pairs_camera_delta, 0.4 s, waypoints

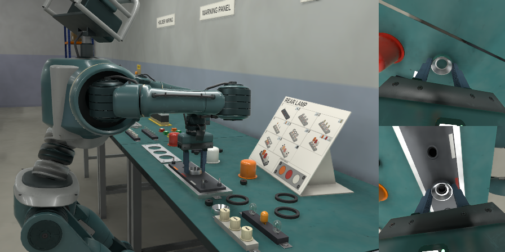R 18 144 1265, -2 98 18, -93 5 -37, 48. L 38 67 1804, -3 98 19, 85 -8 52, 48. Base. Camera 419, 2 -98 -19

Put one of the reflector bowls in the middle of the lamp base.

R: position x=+0 y=+5 z=+0 rotation rx=-0.1 ry=+0.0 rz=+0.0 grip=-2 | L: position x=+0 y=+0 z=+0 grip=-3 | base forward=+0 left=+0 turn_left=+0.0
